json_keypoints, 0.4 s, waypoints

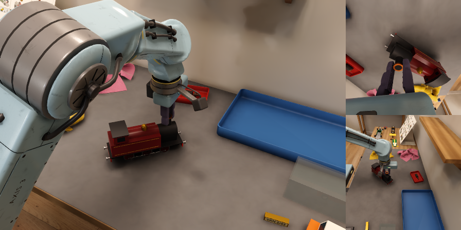R 559 -94 101, 0 0 -100, -100 -5 0, 18. Base. Camera 56 -373 563, 70 36 -62, 47 -88 2
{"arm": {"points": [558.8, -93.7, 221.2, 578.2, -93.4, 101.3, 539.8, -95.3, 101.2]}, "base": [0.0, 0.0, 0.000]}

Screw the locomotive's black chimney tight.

{"arm": {"points": [562.3, -86.6, 221.2, 569.1, -94.3, 101.2, 555.1, -80.0, 101.2]}, "base": [0.0, 0.1, 0.000]}
